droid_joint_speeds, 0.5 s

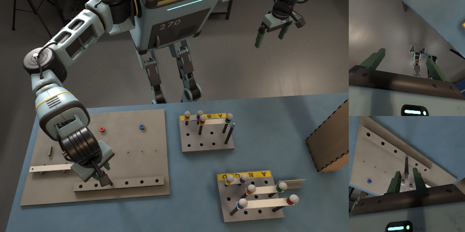R joints 108 62 -79 74 85 -93 -12, 546 -501 165, -2 0 -100, 40 -92 0, 32. L joints 115 74 -76 140 -81 98 -114, 332 300 229, 0 0 -100, 0 -100 0, 110. Torso joints 411. Base. Camera 881 -406 923, -47 23 -85, 44 90 0

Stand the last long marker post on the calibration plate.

[-0.07, 0.00, 0.00, 0.00, -0.01, 0.07, 0.00, 0.71, 0.00, 0.00, 0.00, 0.00, 0.00, 0.00, 0.00, 0.00, 0.000, 0.000, 0.000, 0.000]
